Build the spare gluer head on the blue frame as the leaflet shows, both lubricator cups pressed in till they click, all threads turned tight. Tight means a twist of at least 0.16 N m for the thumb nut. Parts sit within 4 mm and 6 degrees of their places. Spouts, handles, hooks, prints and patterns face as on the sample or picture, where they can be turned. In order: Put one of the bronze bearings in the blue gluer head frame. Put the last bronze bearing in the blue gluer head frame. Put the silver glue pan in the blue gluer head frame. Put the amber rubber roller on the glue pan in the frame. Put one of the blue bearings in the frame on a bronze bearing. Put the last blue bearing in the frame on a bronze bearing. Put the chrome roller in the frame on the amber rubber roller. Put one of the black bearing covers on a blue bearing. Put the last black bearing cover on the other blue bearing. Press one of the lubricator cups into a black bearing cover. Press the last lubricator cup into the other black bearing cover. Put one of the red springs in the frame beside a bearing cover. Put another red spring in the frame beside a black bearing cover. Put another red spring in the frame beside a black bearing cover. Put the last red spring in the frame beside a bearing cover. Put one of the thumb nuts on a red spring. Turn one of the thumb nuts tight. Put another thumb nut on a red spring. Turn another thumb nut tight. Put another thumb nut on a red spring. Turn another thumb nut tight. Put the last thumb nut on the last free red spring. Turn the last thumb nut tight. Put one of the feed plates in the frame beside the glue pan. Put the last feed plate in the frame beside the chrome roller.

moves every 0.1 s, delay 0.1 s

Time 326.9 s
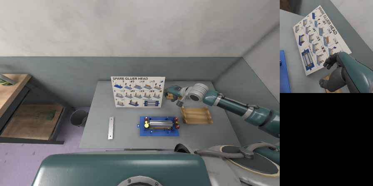C559 R554647329500600500437500578038t515520625i524573625m506573625r490540566l478539560e624571253 E500560

hold
hold
hold
hold
hold
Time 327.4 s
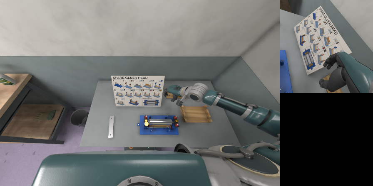C559 R554647330500600500437500578038t515520625i524573625m506573625r490540566l478539560e624572256 E500560

hold
hold
R506504504500499500500
R513510510
R523517516500498500500
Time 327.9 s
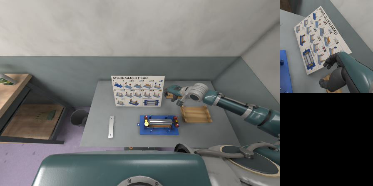C559 R555647331500600500437500577038t515520625i524573625m506573625r490540566l478539560e624572256 E500560

R531522520500497500500
R535525522500497500500
R535525522
R535525523501498499500
R535525523501497499500
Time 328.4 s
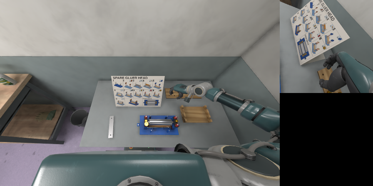C559 R571659342499600499434500575038t515520625i524573625m506573625r490540566l478539560e622575259 E500560

R535526522500497500500
R534528521500497500500
R531531520501497499500
R527532517501497499500
R518527511
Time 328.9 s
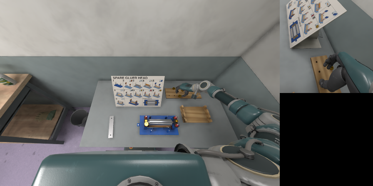C559 R590675355499600500430499571038t515520625i524573625m506573625r490540566l478539560e612590269 E500560

R509520505
R503511501501499499500
hold
R500499499
hold
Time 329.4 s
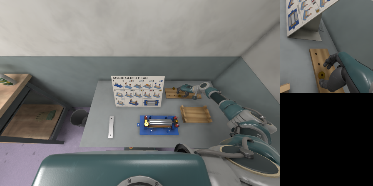C559 R594683358499600501428499570038t515520625i524573625m506573625r490540566l478539560e608595272 E500560

hold
hold
R499498499
hold
R499498499
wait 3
R500504501
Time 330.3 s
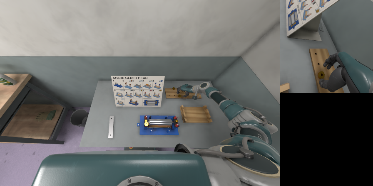C559 R595683358500600501429499570038t515520625i524573625m506573625r490540566l478539560e608594271 E500560

R500509503t500501500
R499515504t501507499i500497500m500497499
R499518503t500501500i500498500m500499500
R499515501i500499500
R499509499t500498500
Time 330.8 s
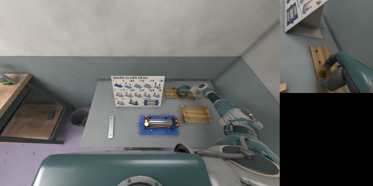C559 R595690360500600501429499570033t515523624i524571625m506572625r490540566l478539560e603599275 E500560

R499503498
hold
hold
Rt500502500i500497500m500497500
Rt500505500i500495500m500495500
Ri500495500m500495500
